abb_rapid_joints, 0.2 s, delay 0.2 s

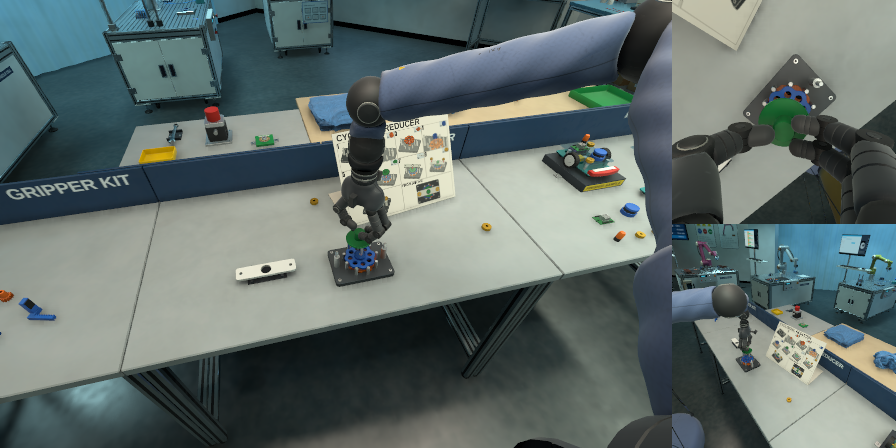R joints 104 41 -115 111 -71 3 -61, 710 -222 134, 1 1 -100, -76 -64 -1, 17, tips 0 -22 159, 15 17 160, -15 17 160. Torso joints 794. Base. Head -13 44. Camera 136 -26 753, 70 -16 -70, -23 -97 0
MoveAbsJ [103.8,40.7,-115.3,111.4,-70.9,3.3,-61.1], vmax, fine, tool0;
g_MoveTo 16.6;
Set_thumb [0.0,-22.0,159.0];
Set_index [15.2,17.1,160.2];
Set_middle [-15.2,17.1,160.2];
Set_torso [793.8];
Set_base [0.0,0.0,0.0];
Set_head [-13.1,44.1];

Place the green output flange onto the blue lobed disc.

MoveAbsJ [103.4,41.2,-116.7,111.9,-69.7,2.4,-61.4], vmax, fine, tool0;
g_MoveTo 2.0;
Set_thumb [0.0,-12.2,153.8];
Set_index [15.2,9.1,156.4];
Set_middle [-15.2,10.0,156.5];
Set_base [-0.1,-0.1,0.0];
